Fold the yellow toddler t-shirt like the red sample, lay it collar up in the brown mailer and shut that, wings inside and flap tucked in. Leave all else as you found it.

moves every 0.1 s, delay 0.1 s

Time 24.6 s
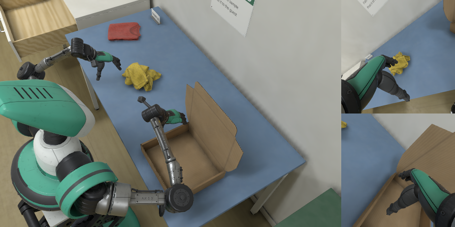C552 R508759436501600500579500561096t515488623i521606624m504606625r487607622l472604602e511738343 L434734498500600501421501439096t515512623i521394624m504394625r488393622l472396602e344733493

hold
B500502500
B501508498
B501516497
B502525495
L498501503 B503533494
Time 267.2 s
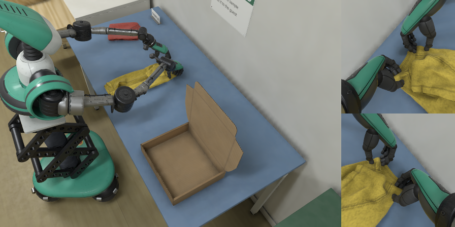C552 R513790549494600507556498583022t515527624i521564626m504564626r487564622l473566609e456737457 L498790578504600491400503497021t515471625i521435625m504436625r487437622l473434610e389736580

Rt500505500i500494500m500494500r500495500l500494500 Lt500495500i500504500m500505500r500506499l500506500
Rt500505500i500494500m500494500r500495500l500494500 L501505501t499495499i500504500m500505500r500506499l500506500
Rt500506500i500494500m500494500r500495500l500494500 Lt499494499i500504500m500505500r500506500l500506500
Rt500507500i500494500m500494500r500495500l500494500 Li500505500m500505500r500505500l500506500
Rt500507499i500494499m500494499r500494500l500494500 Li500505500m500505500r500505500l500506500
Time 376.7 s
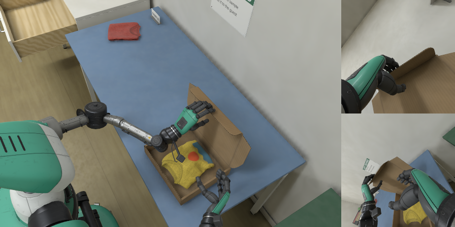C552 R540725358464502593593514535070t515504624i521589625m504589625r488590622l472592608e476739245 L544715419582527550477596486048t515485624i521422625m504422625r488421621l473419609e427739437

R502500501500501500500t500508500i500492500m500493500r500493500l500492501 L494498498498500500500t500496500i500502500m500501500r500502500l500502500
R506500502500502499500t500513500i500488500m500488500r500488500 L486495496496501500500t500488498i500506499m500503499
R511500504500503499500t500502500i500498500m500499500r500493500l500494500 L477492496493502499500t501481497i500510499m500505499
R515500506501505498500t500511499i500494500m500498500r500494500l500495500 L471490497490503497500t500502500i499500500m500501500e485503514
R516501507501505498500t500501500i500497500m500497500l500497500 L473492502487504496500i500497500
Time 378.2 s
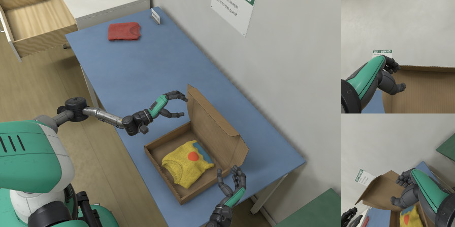C552 R559727364483502598598507517044t515518624i521576625m504576625r488577622l472579609e483742255 L518717433593535509480571433044t515482624i521424626m504424625r488423621l473421609e398748453

R510500504501504499500 L485509522484505496500e472501509
R510501504500504499500 L486509522484505496500
R511501503500504499500 L487508522484505496500
R511500503500504498500 L489508521484505496500
R511501504500504498500 L491508522484505497500
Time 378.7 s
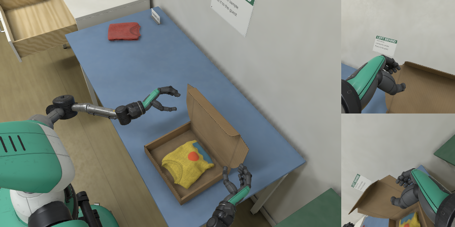C552 R564727366489502599599505511044t515518624i521576625m504576625r488577622l472579609e485742258 L511722443596528491477551417044t515482624i521424626m504424625r488423621l473421609e384749457

R511501503501504499500 L493508524484505497500
R510502503501504499500 L495508527484505496500e481496504
R510501502500504499500 L497509528484505496500
R510501503500504499500 L500508528484505496500
R510501503500504499500 L502508527484505497500
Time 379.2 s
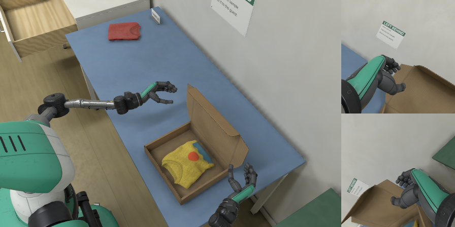C552 R570727368496501600600502504044t515518624i521576625m504576625r488577622l472579609e487741261 L509725456595517475471528408044t515482624i521424626m504424625r488423621l473421609e376748458

R510502504500504499500e505492505 L505507527484505497500
R512500504501504499500 L507506525484505496500
R512500505501504499500 L510505522484505496500
R512502512500503499500e506505517 L517504514486505497500
R511500521500503499500 L527502506490503498500
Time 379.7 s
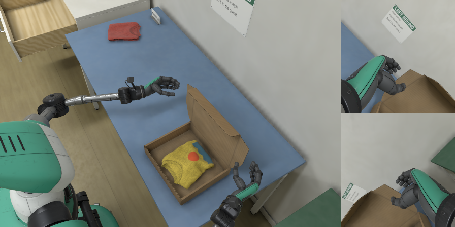C552 R576728371503500600600500497044t515518624i521576625m504576625r488577622l472579609e490739266 L514728467593503463463504407044t515482624i521424626m504424625r488423621l473421609e378748458

R508501530 L532501496494501499500
R504500534 L533500489
R500500530 L527500486500500500500
R498499522 L520500488e521501494
R499499512 L511499493
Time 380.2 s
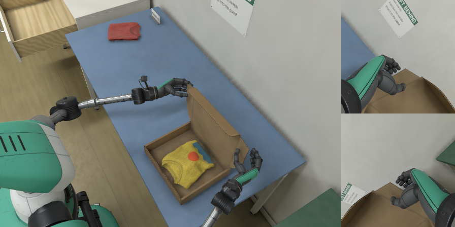C552 R578728385504500600600500496044t515518624i521576625m504576625r488577622l472579609e493745280 L528728463592500462462499408044t515482624i521424626m504424625r488423621l473421609e393750454

hold
R500500501
L500500500
hold
Ri500499500m500499500r500499500l500499500 Lt500498500i500502499m500501500r500501500
Rt500504500i500495500m500495500r500495500l500495500 Lt500494500i500506499m500505500r500505500l500504500
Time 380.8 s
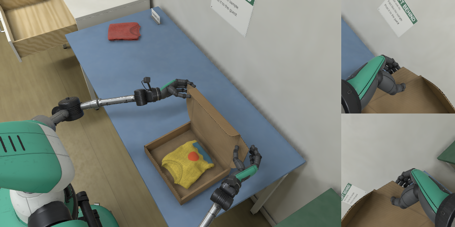C552 R578728387504500600600500496044t515518624i521576625m504576625r488577622l472579609e493746282 L529728462593500462462500407044t515482624i521424626m504424625r488423621l473421609e394749454

Li500506500
R499499499t500504500i500495500m500495500r500495500l500495500 Lm500505500r500505500l500504500
Rt500503500i500495500m500495500r500495500l500495500 L499500500t500496500i500504500m500505500r500505500l500505500
Rt500503500i500495500m500495500r500495500l500495500 Li500505500m500505500r500505500
Rt500503500i500495500m500495500r500495500l500495500 Lt500497500i500505500m500505500r500505500l500505500
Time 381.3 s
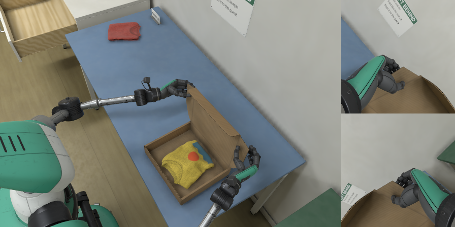C552 R578728386504500600600500496031t515523624i521568625m504568625r488569622l472570609e493746282 L529728462593500462462500407028t515475624i521432625m504432625r488431621l473428609e394750454

Rt500503500i500495500m500495500r500495500l500495500 Lt500496500i500505500m500505500r500505500l500505500
Rt500503500i500495500m500495500r500495500l500495500 Lt500496500i500505500m500505500r500505500l500505500
Rt500504500i500495500m500495500r500495500l500495500 Lt500496500i500505500m500505500r500505500l500505500
Ri500495500m500495500r500495500l500495500 Lt500496500i500505500m500505500r500505500l500505500
Rt500504500i500495500m500495500r500495500l500495500 Lt500496500i500505500m500505500r500505500l500505500
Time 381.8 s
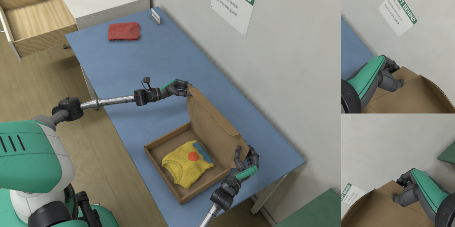C552 R578728387504500600600500496019t515527624i521561625m504561625r488562622l472563609e493746282 L529728462593500462462500407015t515470624i521440626m504440625r488439621l473435609e394750454

Rt500504500i500495500m500495500r500495500l501494500 Lt500496500i500506500m500505500r500505500l500501500
Rt500499500i500495500m500495500r500494500l501494500 Lt499496500i500506500m500505500r500505500l500499500
Ri500495500m500495500r500494500l500494500 Lt499498500i500506500m500505500r500505500
Ri500495500m500495500r500494500l500500499 Lt500501500i500501500m500505500r500505500
R500500500t500510498i500496498m500499499r500495500l500499499 Lt501489497i500506498m500501499r500506500l500501500
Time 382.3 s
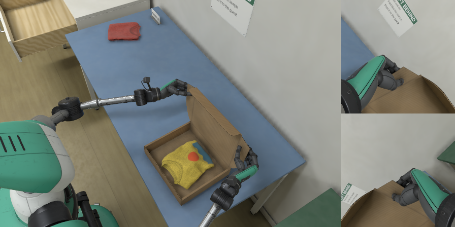C552 R578728386504500600600500496012t515527624i521554626m504554625r488554622l472556610e493746281 L529728462592500462462500408007t515468625i521445626m504447625r488446622l473436609e394749454

Rt502524493i499491495m500497497l501498499 L500499499t503475491i499512494m501503497
Rt503534487i499486493m500494496l500499500 Lt504465484i499518492m501506496r500505498l500502499
Rt503530487i499487494r500499499l501498500 Lt504468484m501507496r501507496l500502499
Rt503528487i498485493m501494497r501493496l501497499 Li499516493m500508496r501508496
R500499498t503528487i496483492m501492497 Lt504470485
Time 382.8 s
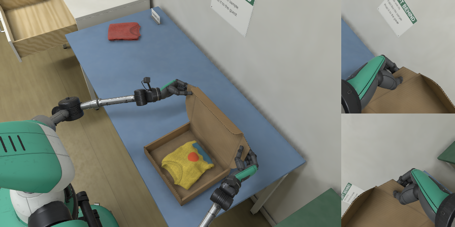C552 R578728387504500600600500496000t516536623i524550624m504550623r487550622l473556609e493746282 L529728462592500462462500408000t515462623i519449625m505448624r487448622l472438608e394749454

L498499501
R500499498m500493497
R500499498t503529487r501495498
hold
L498500501
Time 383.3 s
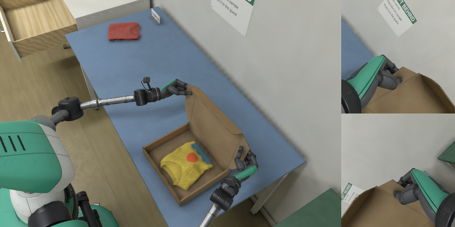C552 R577728387504500600600500496000t516536623i520549624m504549624r487549621l473555608e493746281 L529728462592500461461500408000t515462623i518449625m504449624r487449622l472439608e394749454

R500499498
hold
R500499498
R500499498 L498499501
hold
R500499498
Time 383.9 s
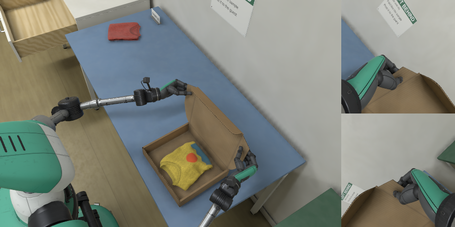C552 R577728386504500600600500496000t515536623i520549624m504549624r487549621l473554608e492746281 L529728462592500461461500408000t515462623i518449625m504449624r487449622l472439608e393749454

Rm501493496l499499500
hold
hold
R500499499500501499500 L498499501500499500500
R499499499500503499500 L498499500500497500500
R498499498500505500500 L497499499500495500500
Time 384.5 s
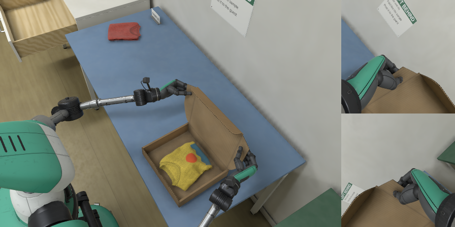C552 R577728386504500600600499496000t516536623i520549624m504549624r487549621l472554609e492746281 L529728462592500462462500408000t515462623i518449625m504449624r487449622l472439608e393749454

R497500498500508501500r501495498l501498500 L497500498500492500500t503470485i501517492m501506497r502507496
R496499498500510500500 L497500498500490500500
R495499498500512500500 L497499497500489500500
R495499498500513500500 L496498497500488500500i498514494
R495500498501513500500 L496499496500488500500
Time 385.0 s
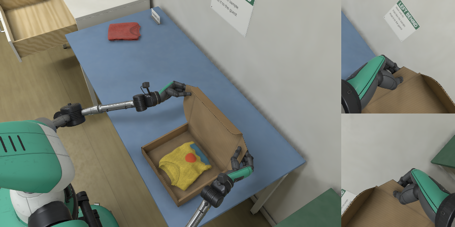C552 R575728386521501598598499479000t515536623i520549624m504549624r487548622l472553609e484762290 L528728461597500477477500403000t516462624i523449625m505449624r488450621l472439608e396757449

R494500499501513500500e482522524 L497499496500487500500
R494500499500513500500e483518524 L497499496500487500500
R494499499500513500500 L497499495500487500500
R494499500500513501500 L497499495500488500500
R494500500501513501500e486510522 L497500494500488500500
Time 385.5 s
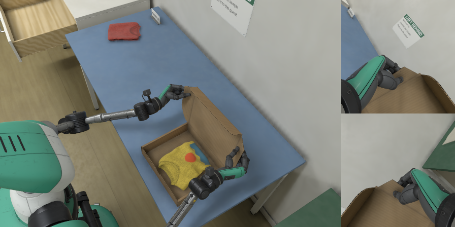C552 R573728385541501591591499459000t515536623i520549624m504549624r487549622l472553609e476771302 L526728459600500498498500400000t516463624i525449625m505449624r488450621l472439608e401762442

R493499501501513500500e490506515 L497499494500487500500
R493499501500512500500e494503511 L498499493500487500500
R493499501500512500500t502529487l501497499e495501511 L499499492500488500500
R493499502501512500500e497500509 L499500492500489500500
R492499502501510500500e499499507 L499500492500490500500
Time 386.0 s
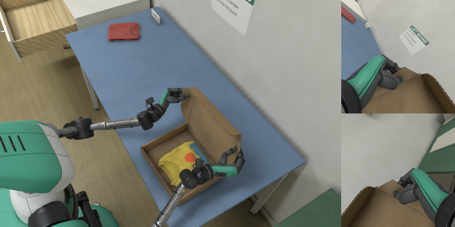C552 R570728385559500581581499441000t515536623i520549624m504549624r487549622l472553609e473773307 L525728457598500518518500402000t516462623i525449625m505449624r488449621l472439608e407765436

R492499503501508501500e501499505 L499499491500492500500
R492499503501507501500e501498505 L500499491500493500500i494514493
R492499505500506500500e501498505 L500500491499494500500
R492499505500505500500m501492495r501494497e500498505 L501500491499495500500t503471486i496516492m500507496r502509495
R492499506501504501500e500499506 L501500490499496500500
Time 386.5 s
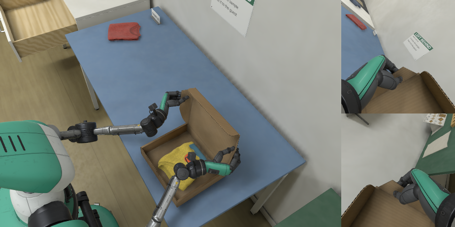C552 R568728385569500573573498431000t515537623i520549624m504549624r487549622l472553609e473772309 L524728454595500530530500405000t514460623i518448625m504448624r488447622l473439608e412765431

R491499506501502501500e501499504 L502500490t505473487i501517492m500509496
R491499507e502498501 L503499489500499499500
R492499507500500500500e503497499 L503499490t503473487i495516492r500508495
R493499507e504496499 L503499490500500500500
Rt503527488m502491495r502493497l499499500e503497500
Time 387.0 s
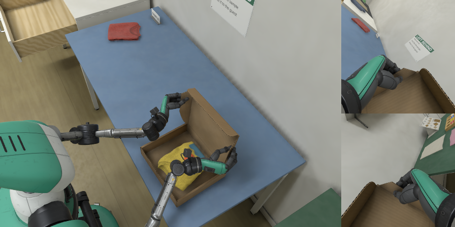C552 R565728386572500570570499429000t515537623i520549624m503549623r487549622l473551608e474771308 L524728452594500534534501406000t515460623i520448625m503448625r488448621l473439608e414765429

R496500506501499501500l500500501
hold
R497499505
Ri499485492l501498499
hold
R497499505 L503500495
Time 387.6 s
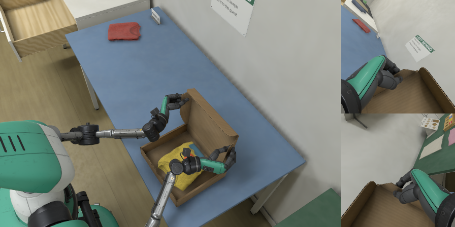C552 R565728386572500570570500428000t515537623i521548624m508549623r487549622l473550609e475771308 L524728451594500535535501406000t515460623i519448625m503448625r487448620l473439608e414765429

R496499506 L503500494
R495499507 L504500493
R495499508 L504500492
R494499509 L505500491t504474487i500517492m502509495r501507497
R494499510t503528487i498486493m497490494l500501500 L505500490
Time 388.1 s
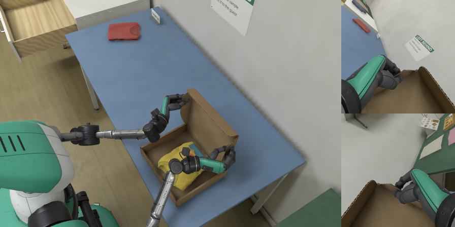C552 R564728387572500569569500428000t515536624i521548624m508549623r487549622l473549608e474771309 L524728450594500535535501406000t515460623i520448625m504448624r487448620l473439608e415765428

R493500511 L506500490
R493500511 L506500489
R492500512i497487494 L507500488m500511494
R492500513t504530485i497486493m497493497r501495498 L507500487t504471485i499518491m500508496r501502499
R491500514 L508500486
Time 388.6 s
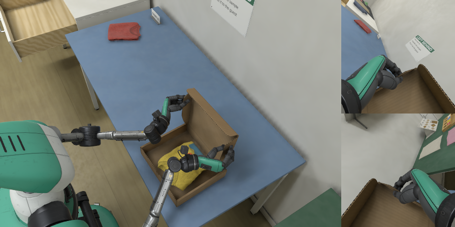C552 R563728388573500568568500427000t516537623i523549624m508551624r487549622l473550608e474771310 L525728449593500537537501407000t515460623i521447625m505446625r487448621l473439608e416765427

R492500514 L508500486499504499500
R493501514 L508501487e503498499
R493501513
hold
L507500489
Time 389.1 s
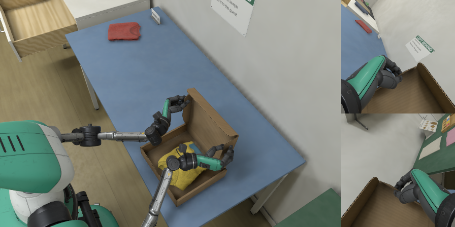C552 R562728389574500568568499426000t515540622i519553625m506554626r486553624l473550608e473771312 L525728448593500537537501407000t516457622i521443626m505442626r487444622l473439608e417764426

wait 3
R494501513
Re494504507
Re488507512
R494501512t502518493i501487495m499492497r501494497e485507513 L507500490t502483492i499516494m500509496r500504499
R495501511t500504499i500497499m500498499r500498499e490504508 L506500492t500496498i500504499m500502499r500501500
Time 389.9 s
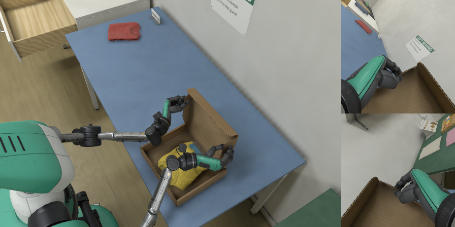C552 R562728389574500568568499426000t515540622i519554626m506555626r486553624l473550608e470773315 L525728448593500537537501407000t516457622i521443626m505442626r487443622l473439608e417765426

R496501509t500499500i499500500m501500500r501500500l500501500e496502502 L505500494t500501500i500499500m500499500r500499500l500499500
R499501505501495500500t500498500i499500499m501500499r501500499l500502500e499502498 L502500497500505500500t500502500r500500499l500498500
R501501501t500498500i499499499m500500499r501500499l500503500e500502495 L500500501t500502500i500501499m500500499r500500499l500497500
R502501498t500497500i500500499m500501499r500501499l500503500 L498500505499504500500t500503500i500500499m500500499r500499499l500497500
R502500496500497501500t500493500i500507499m500506499r500505500l499506500 L496500506t500508501i500493499m500495499r501495499l500493500
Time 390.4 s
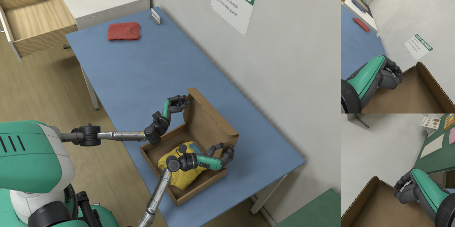C552 R562728389571499570570499429006t515538623i519558626m506558626r486557624l473553608e469774314 L525728448594500534534501406006t516460622i521439627m505438626r487440623l473436608e415765428

R502500496t500487501i501512498m499513499r501513498l499516501 L495500506500503500500t500514502i500486499m500490499r500488499l500488501
R503500495500497500500t500483502i502516499m499516500r502520497l499520501 L495500507500503500500t500518501i500484497m499485498r500483499l500485501
R504500494500497500500t500488501m499509499r501514498l500517500 L495499508500503500500t500514501i500491499m499488499r501486498l500490500
R504500492499496500500i501506501m499504500l501515499 L494499508500505500500i500498500m499496500r501494499l500497500
R503499493498491499500t500498500r499500500l500505500 L495500506502510501500i500502501m500501501r500501500l500502500
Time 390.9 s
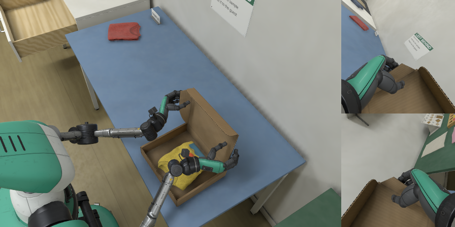C552 R563728387568500573573500432038t515521624i520574625m505574625r488576621l472575609e470774310 L523728452596500529529500404041t515478624i521423625m504423625r488422621l472421609e411766431

R502500494497486499500m499501500r500499500l500501500 L495500504503514502500r499504501
R502500495496483499500l500497500 L496500503503517503500m500502500e474496523
R501500495495482498500l500498500 L496500502503518504500i500501500e473493524
R501500495495482498500 L496500503503518504500e473490523
R500499495496482498500 L496499502503518503500e474488522
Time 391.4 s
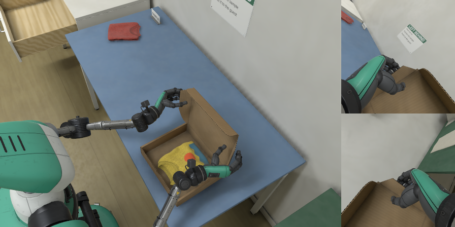C552 R564729385547504588588494453040t515519624i520575626m504574625r488575622l473577609e476772294 L521729453600504504503505400040t515480624i521425626m504426625r487425621l472423609e398764442

R501499495496482499500 L496499503503518503500e475485522
R501500495495482499500 L496500503503518504500e476482523
R501499495495482500500 L496499503503518504500e478478523
R501499495494482500500 L495499503502518505500e479474523
R501498494494481501500 L495498504502518505500e480469522
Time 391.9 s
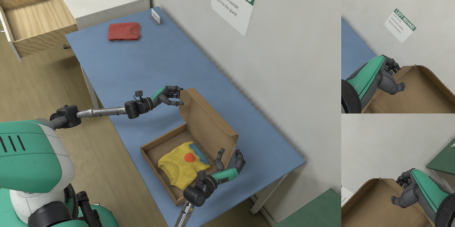C552 R563729383521510597597490479040t515519624i520575626m504574625r488575622l473577609e483762279 L519729453597510476475509404040t515480624i521426626m504426625r487425621l472423609e389757451

R501498494495482501500 L495497504502517504500e483466520
R502497493496486501500 L496498504501514504500
R503499494496489500500 L497499503501512504500
R503499494496490500500 L497499503501510503500
R504499495497491501500 L498499502501510503500
